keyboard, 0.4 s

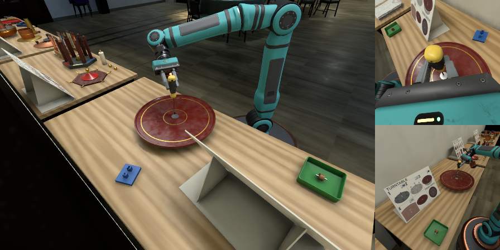R -75 384 685, 30 58 -76, -93 0 -37, 33. Base. Camera 603, -1 67 74, 100 2 0

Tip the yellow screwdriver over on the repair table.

> f8 w1 x8
